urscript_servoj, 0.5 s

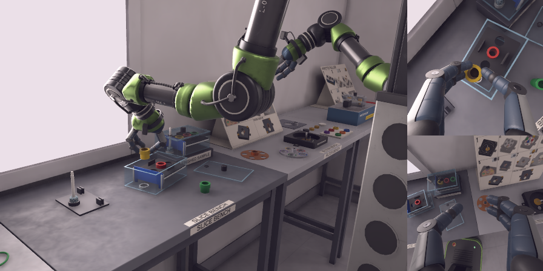R joints 7 -9 132 50 -92 74, 501 -159 331, 67 12 -74, 17 -99 0, 43, tips 0 -31 146, 12 29 147, -12 29 147. L joints 25 5 88 39 -107 25, 529 300 125, 49 -17 -86, -56 -81 -16, 20, tips 0 19 145, 12 -13 145, -12 -24 147. Torso joints 758. Camera -434 728 478, 80 -53 -28, -54 -84 4
servoj([0.1224, -0.1653, 2.3058, 0.8750, -1.6134, 1.2833]) # right
rq_move(168) # right
set_thumb([0.000, -0.031, 0.146]) # right
set_index([0.012, 0.029, 0.147]) # right
set_middle([-0.012, 0.029, 0.147]) # right
servoj([0.4316, 0.0905, 1.5275, 0.6749, -1.8666, 0.4291]) # left
rq_move(214) # left
set_thumb([0.000, 0.019, 0.145]) # left
set_index([0.012, -0.013, 0.145]) # left
set_middle([-0.012, -0.024, 0.147]) # left
set_torso([0.758])

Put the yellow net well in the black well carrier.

servoj([0.1232, -0.1660, 2.3063, 0.8760, -1.6137, 1.2826]) # right
set_thumb([0.000, -0.031, 0.145]) # right
set_index([0.012, 0.030, 0.147]) # right
set_middle([-0.012, 0.030, 0.147]) # right
servoj([0.3621, 0.1219, 1.3699, 0.6436, -1.7880, 0.3176]) # left
rq_move(244) # left
set_thumb([0.000, 0.013, 0.143]) # left
set_index([0.012, -0.012, 0.144]) # left
set_middle([-0.012, -0.011, 0.143]) # left
